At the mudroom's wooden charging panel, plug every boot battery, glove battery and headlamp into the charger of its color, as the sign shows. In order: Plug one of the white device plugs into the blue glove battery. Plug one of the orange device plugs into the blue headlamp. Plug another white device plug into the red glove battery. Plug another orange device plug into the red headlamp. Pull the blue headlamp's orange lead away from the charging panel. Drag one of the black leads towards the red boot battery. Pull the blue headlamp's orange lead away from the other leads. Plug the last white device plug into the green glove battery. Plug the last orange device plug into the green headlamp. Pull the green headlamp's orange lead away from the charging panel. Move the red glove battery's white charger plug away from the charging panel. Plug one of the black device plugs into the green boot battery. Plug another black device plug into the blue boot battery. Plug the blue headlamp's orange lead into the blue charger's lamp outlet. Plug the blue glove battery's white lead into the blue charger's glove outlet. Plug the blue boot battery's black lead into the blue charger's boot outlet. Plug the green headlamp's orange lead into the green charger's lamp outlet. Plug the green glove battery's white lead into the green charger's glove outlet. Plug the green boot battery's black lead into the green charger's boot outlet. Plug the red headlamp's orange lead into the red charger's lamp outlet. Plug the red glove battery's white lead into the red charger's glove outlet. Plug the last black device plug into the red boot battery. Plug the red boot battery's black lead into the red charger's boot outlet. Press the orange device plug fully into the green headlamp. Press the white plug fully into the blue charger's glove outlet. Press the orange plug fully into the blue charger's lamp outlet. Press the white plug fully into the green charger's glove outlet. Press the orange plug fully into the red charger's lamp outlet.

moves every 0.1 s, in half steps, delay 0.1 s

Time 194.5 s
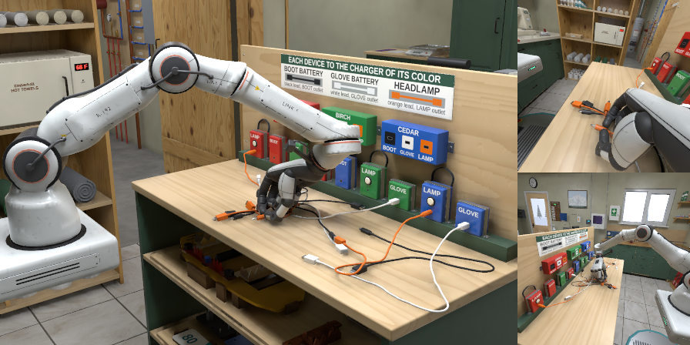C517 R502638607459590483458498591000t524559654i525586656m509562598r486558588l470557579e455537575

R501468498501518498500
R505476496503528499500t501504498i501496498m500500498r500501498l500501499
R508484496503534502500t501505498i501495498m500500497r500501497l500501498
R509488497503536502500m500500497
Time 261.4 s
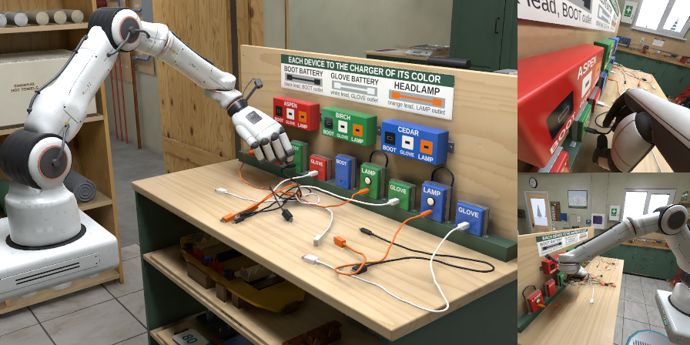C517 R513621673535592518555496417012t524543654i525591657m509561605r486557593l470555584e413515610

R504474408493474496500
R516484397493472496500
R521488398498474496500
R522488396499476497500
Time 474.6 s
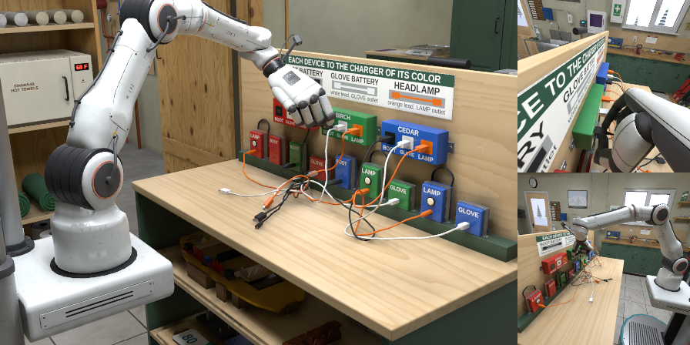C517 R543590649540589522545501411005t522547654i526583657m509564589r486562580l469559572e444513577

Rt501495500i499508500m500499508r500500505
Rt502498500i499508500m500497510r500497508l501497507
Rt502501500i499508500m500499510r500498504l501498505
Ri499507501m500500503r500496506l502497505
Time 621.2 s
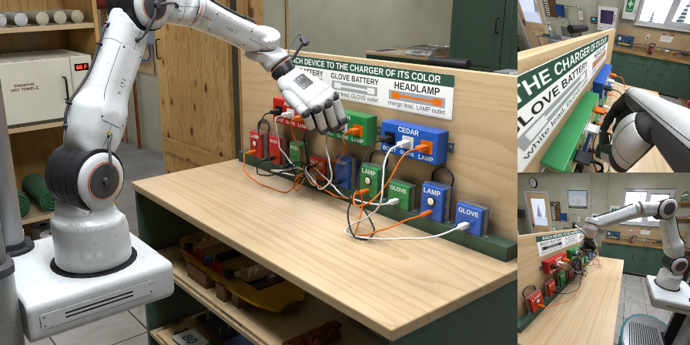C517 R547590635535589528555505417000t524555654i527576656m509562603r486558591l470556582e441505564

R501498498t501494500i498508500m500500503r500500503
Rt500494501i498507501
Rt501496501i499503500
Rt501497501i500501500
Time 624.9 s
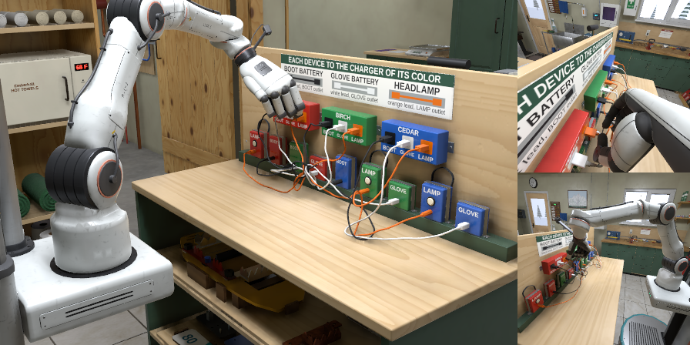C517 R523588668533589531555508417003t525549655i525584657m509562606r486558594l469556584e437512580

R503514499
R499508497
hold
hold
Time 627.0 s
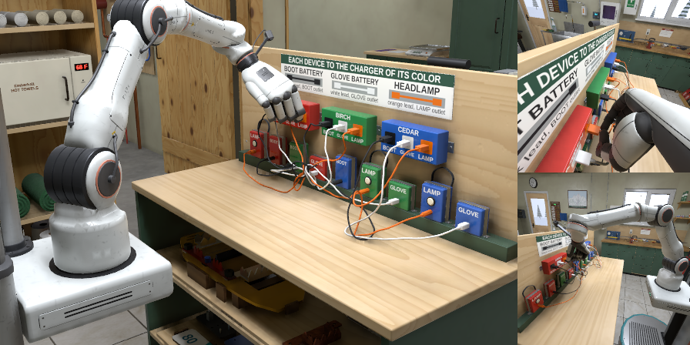C517 R523590669533589530554509417000t523557655i526576658m509561594r486558585l470558577e438514582

hold
Rm500501497r499501497l500501497
hold
R514498507m500502498r500502498
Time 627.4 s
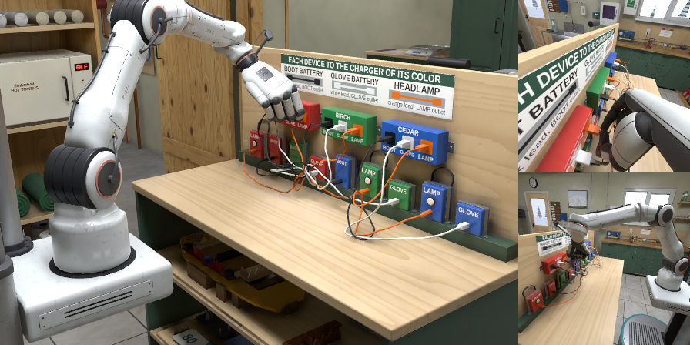C517 R523590669533589531554509417000t523557655i526576658m510562590r486559581l469560573e438514582

R516496508
R516494508
R518494510
hold
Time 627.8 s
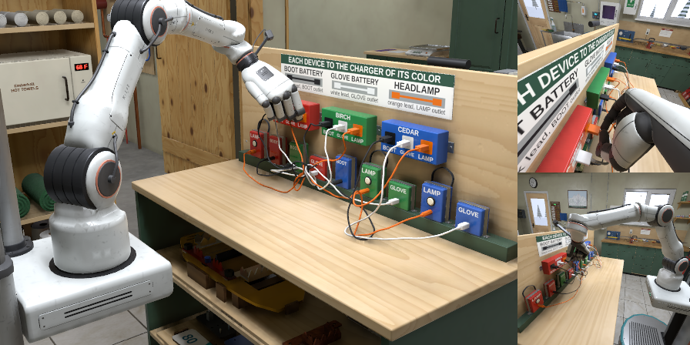C517 R523590669533590530554509416000t523557655i526576658m510564589r486560580l469560573e438514582

hold
R519494508
R520492509
hold
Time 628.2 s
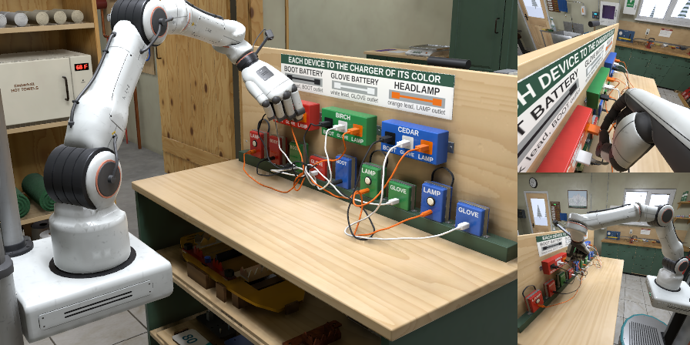C517 R523589669532590530554509416000t523557655i526576658m510564589r486560580l469560573e438514582

hold
R519494508
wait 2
R511496502
R504496498t505524485i506474482r500501499
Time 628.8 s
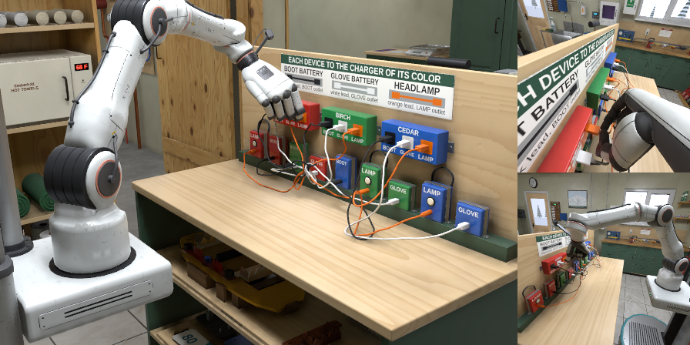C517 R523589669533589531554509417000t523557655i526576658m510564589r486560580l469560573e438514582

R502498497t504518489i504482487m500500503r500500502l501499502
Rt502504496i501496495m499500506r500497509l501498503
Rt501494499i499507498m499497511r500498507l501497510
R504496498t501492500i499509499m499499512r500498510
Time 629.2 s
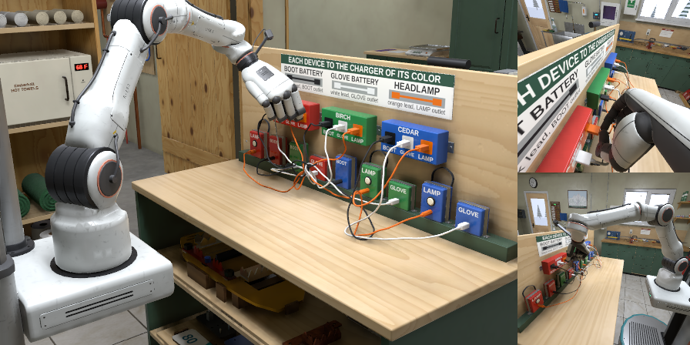C517 R523590669533589531555508417000t524556653i526577656m509562596r486558587l470557577e438514581

Rt501491501i499509501m500500508r500499507l500499506
Rt501493502m500500503r500499504
Ri499500500m500500502r500500501l500499502
Rt502497501i500499500
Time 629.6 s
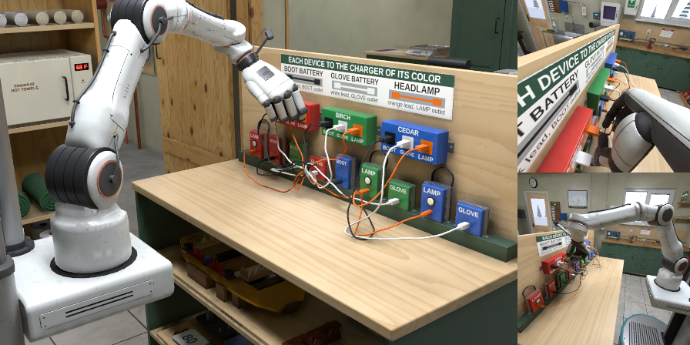C517 R523589669533589531555508417005t524547655i525585657m509561604r486557593l469556584e438514581

Rt500501500
Rt500503500i500499500
hold
hold
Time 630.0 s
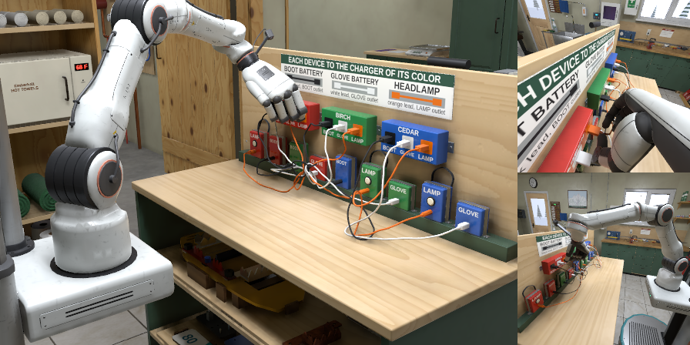C517 R523589669533589531555508417003t525549655i525585657m509562605r486557593l469555585e438514581

R490484491
R478470485
R470454480
R465450477t500497500i500503500
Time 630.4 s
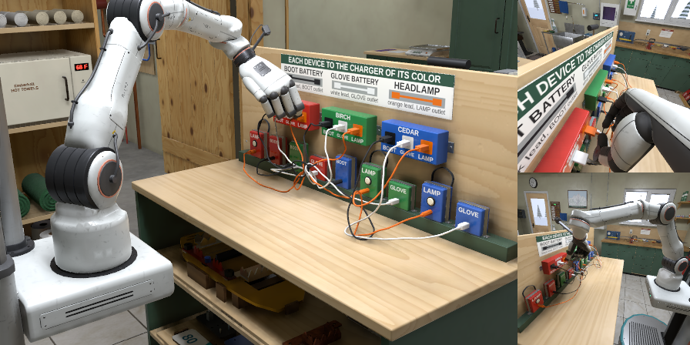C517 R520584667533589531555509417003t525549655i525585657m509562605r486557593l469555585e435510578

R458450469498500499500t500491500i499508500
R451454462497498498500t499486500i498513500
R446462459497498498500t497484505i497516505
R447468457494498498500t495484513i497516515
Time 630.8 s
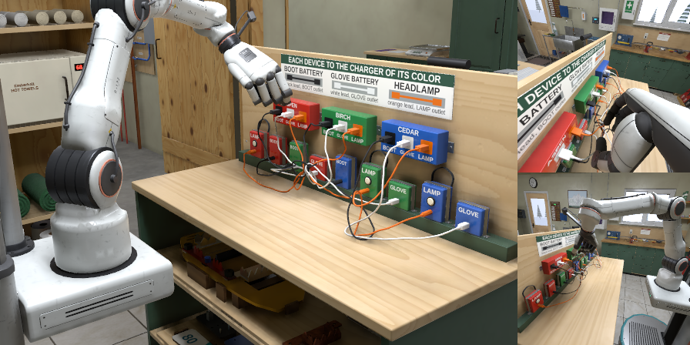C517 R509574660534589530556507418024t523535656i523599659m509562605r486557593l469555585e429504568

R449476458494498498500t498486518i498515519
R450482459497498498500t501485514i500511512
R453484459497498498500t501485507i500515505
R456486458494498498500t500482503i500517502
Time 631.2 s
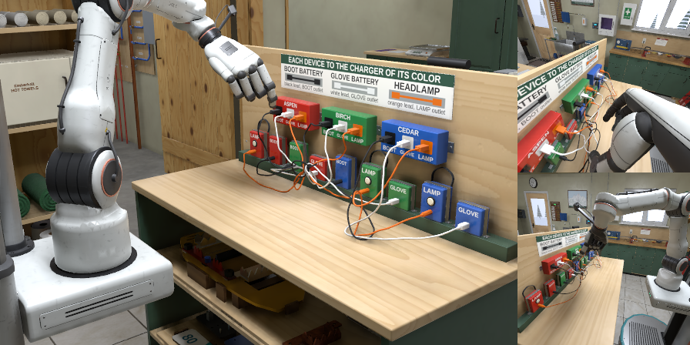C517 R499570651535589529558503419054t522514676i521619677m509562605r486557593l469555585e423499559

R458490459494498498500t500481501i500519501
R462494463496498499500t501481500i500517500
R477496477t500483499i500515498
Rt499489499i500509498
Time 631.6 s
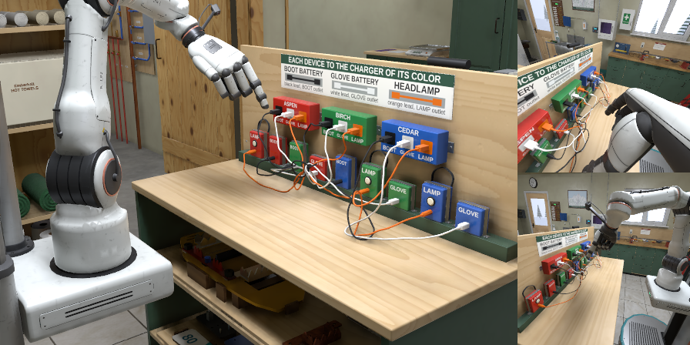C517 R491568644536589527559500420092t522489676i521644678m509562605r486557593l469555585e420497551

R501500498
hold
hold
hold
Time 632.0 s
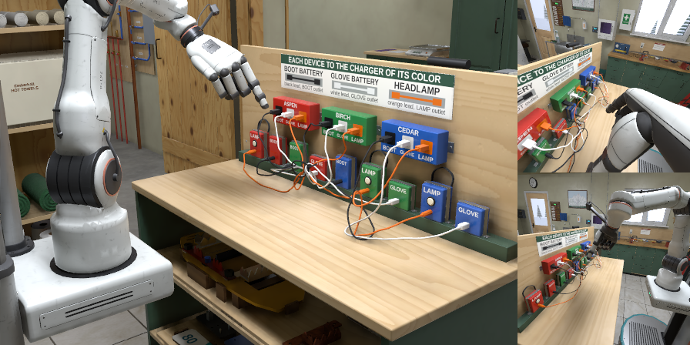C517 R491568644536590526559500419098t521484675i521647677m509562605r486557593l469555585e420497552

hold
hold
hold
hold
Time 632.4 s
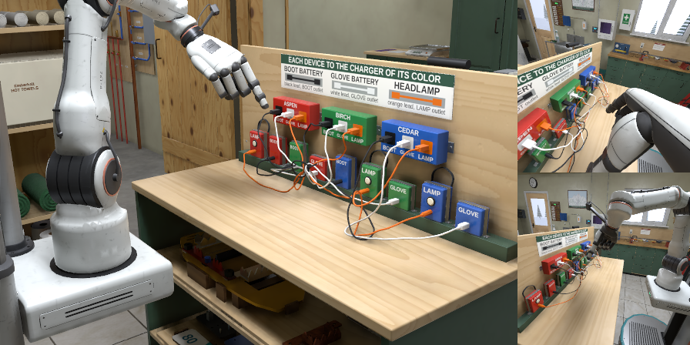C517 R491568644536590526559500419098t521484675i521647677m509562605r486557593l469555585e420497552

hold
hold
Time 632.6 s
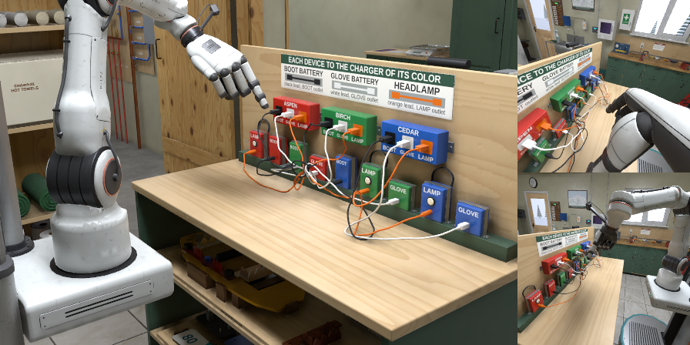C517 R491568644536590526559500419098t521484675i521647677m509562605r486557593l469555585e420497552

hold
hold
hold
hold
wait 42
done
